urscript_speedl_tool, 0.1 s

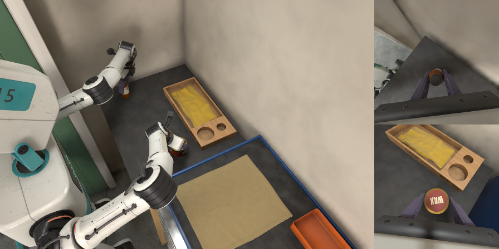R -51 966 654, 25 88 41, 85 0 -52, 75. L -340 952 997, -26 96 7, 30 1 96, 41. Camera 1014, -1 79 62, 100 1 0

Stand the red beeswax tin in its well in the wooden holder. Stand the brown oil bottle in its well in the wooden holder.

speedl(in_tool([0.049, 0.001, -0.090, 0.00, 0.00, 0.00]), a=5) # right
rq_move(125) # right
speedl(in_tool([0.037, 0.000, -0.132, 0.00, 0.00, 0.00]), a=5) # left
rq_move(194) # left
